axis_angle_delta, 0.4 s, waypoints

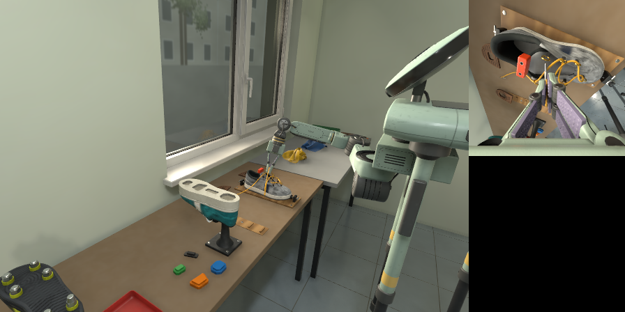R 711 -189 908, 11 30 -95, -93 -31 -20, 1. Base. Camera 157 1003 1439, 51 -79 -33, -83 -55 3

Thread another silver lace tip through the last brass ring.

position: 0.0 0.0 -0.1; rotation: -0.85 -0.46 -0.25 0.1; gripper: 0.0
base: 0.0 0.0 0.0
